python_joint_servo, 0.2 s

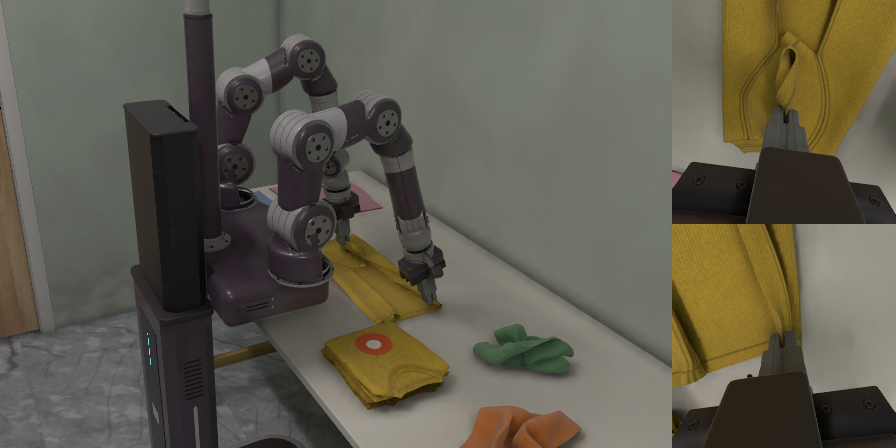R joints -7 0 71 89 -56 2 -28, 413 -151 814, 31 0 -95, 95 2 31, 4. L joints -7 11 41 117 -43 2 -38, 357 157 840, 16 1 -99, -99 -2 -16, 4. Torso joints 671. Base. Camera -481 -1272 1648, 45 79 -42, 87 -48 3
right.servo_j([-0.130, -0.001, 1.246, 1.557, -0.975, 0.043, -0.488])
right.gripper.move(0.004)
left.servo_j([-0.129, 0.193, 0.715, 2.045, -0.757, 0.040, -0.669])
left.gripper.move(0.004)
torso.move(0.671)
base.move(0.000, 0.000, 0.000)

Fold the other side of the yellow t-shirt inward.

right.servo_j([-0.128, 0.071, 1.162, 1.598, -0.966, 0.039, -0.498])
right.gripper.move(0.001)
left.servo_j([-0.123, 0.522, 0.284, 2.254, -0.690, 0.023, -0.741])
left.gripper.move(0.002)
